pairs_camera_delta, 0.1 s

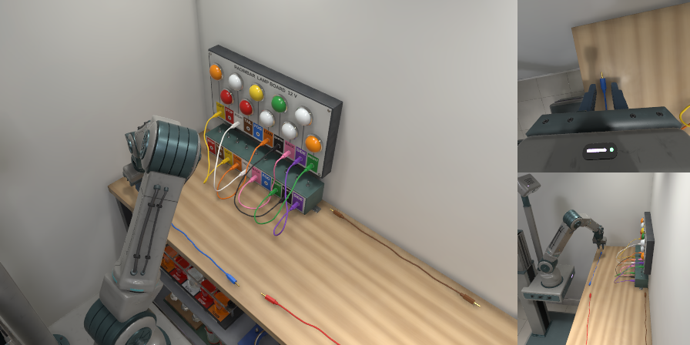R -356 39 1271, -23 52 82, 75 -44 49, 27. Base. Camera 960, 1 -74 -68

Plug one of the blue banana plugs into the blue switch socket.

position x=-1 y=+20 z=+17 rotation rx=+0.5 ry=-1.5 rz=-1.3 grip=-5 | base forward=+0 left=+0 turn_left=+0.0
